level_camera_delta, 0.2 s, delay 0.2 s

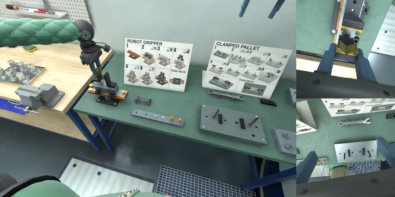R 463 221 658, 0 100 0, 99 0 -15, 110. L -272 472 592, 0 100 0, -27 0 -96, 34. Base. Head 8 49. Camera 1550, 0 77 64, 100 0 0

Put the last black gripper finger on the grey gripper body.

R500500499500500500500 L500502499500499501466 B500500500 E500500
